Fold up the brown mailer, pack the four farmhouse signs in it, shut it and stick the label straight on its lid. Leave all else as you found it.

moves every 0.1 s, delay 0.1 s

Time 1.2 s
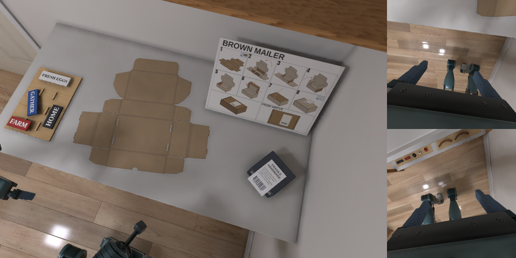C569 R458720236500600501592500462110e510677182 L374698279500600501592500460110e301657264

hold
B505499505
B518498518
B533497534
B546496546
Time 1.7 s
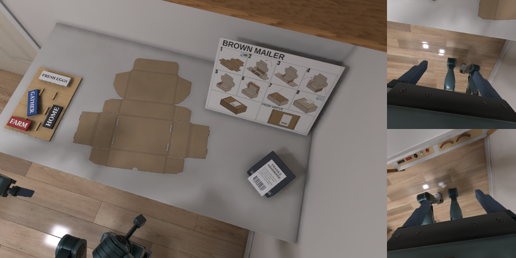C569 R458720242500600501594500465110e512677188 L373698283500600501593500464110e301657265

B552495551
B551495550
B541496542
B527498528
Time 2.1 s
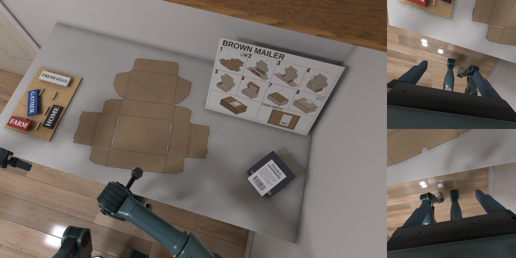C569 R455721273500600500598500479110e517677225 L365699300500600500598500478110e297657271

hold
hold
hold
hold
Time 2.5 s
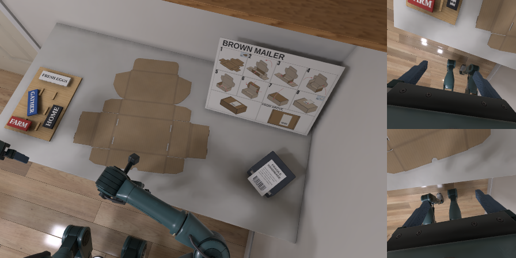C569 R454720279500600500598500483110e517677238 L363698303500600501598500481110e295657273

hold
hold
R500500501499502502460 L501501502500500500460
R502500505496514511460 L509506513502500500460
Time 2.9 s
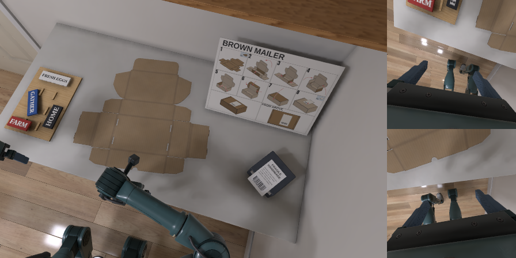C569 R454720279500600500598500482110e517677238 L363698303500600501598500481110e295657273

R503501511493528522460 L517511525505499499460
R505500514491534527460 L521513531506499499460
R504499515491534527460 L521512531506499499460
R504498516490534526460 L521513531506499499460
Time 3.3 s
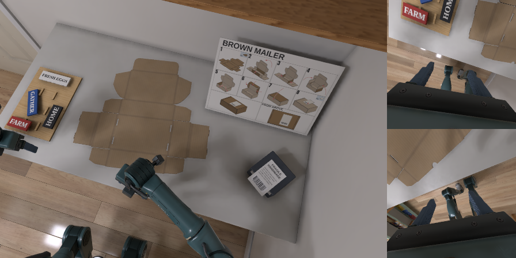C569 R455720284467594496579525444075e521682231 L370703314501600507598500482077e301658277

R506498518489534527460 L521513531506499499460e522501512
R507497519489533527460e509510475 L521513531506499499460e522501511
R507496519488533527460 L521512531506499499460e523503512
R508497521487533527460 L521513531506500499460e523505512
